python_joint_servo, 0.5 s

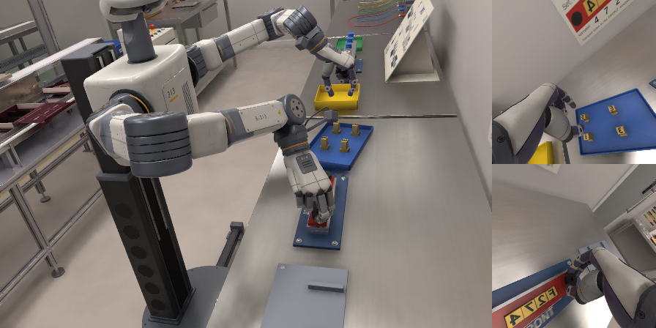R joints 111 43 -115 115 70 -94 125, 523 -239 56, -1 2 -100, 57 -82 -3, 20, tips 15 29 124, 24 64 125, 6 63 124, -10 43 56, -22 42 51. L joints 101 50 -84 116 69 -85 66, 541 177 161, 0 1 -100, -100 0 0, 22, tips 15 -21 124, 15 -73 125, 6 -43 74, -10 -40 66, -21 -39 60. Torso joints 652. Base. Camera 640 -942 612, -30 81 -51, 95 27 -14
right.servo_j([1.932, 0.755, -2.007, 2.011, 1.219, -1.649, 2.189])
right.gripper.move(0.020)
right.move_thumb(0.015, 0.029, 0.124)
right.move_index(0.024, 0.064, 0.125)
right.move_middle(0.006, 0.063, 0.124)
right.move_ring(-0.010, 0.043, 0.056)
right.move_little(-0.022, 0.042, 0.051)
left.servo_j([1.757, 0.881, -1.464, 2.030, 1.198, -1.477, 1.144])
left.gripper.move(0.022)
left.move_thumb(0.015, -0.021, 0.124)
left.move_index(0.015, -0.073, 0.125)
left.move_middle(0.006, -0.043, 0.074)
left.move_ring(-0.010, -0.040, 0.066)
left.move_little(-0.021, -0.039, 0.060)
torso.move(0.652)
base.move(0.000, 0.000, 0.000)

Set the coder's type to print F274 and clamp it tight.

right.servo_j([1.962, 0.500, -2.139, 1.610, 1.772, -1.826, 2.868])
right.gripper.move(0.005)
right.move_thumb(0.019, 0.043, 0.120)
right.move_index(0.023, 0.056, 0.123)
right.move_middle(0.006, 0.060, 0.123)
right.move_ring(-0.010, 0.044, 0.055)
left.servo_j([1.757, 0.879, -1.464, 2.030, 1.197, -1.477, 1.146])
left.move_thumb(0.015, -0.020, 0.124)
left.move_middle(0.006, -0.043, 0.073)
left.move_little(-0.022, -0.039, 0.059)
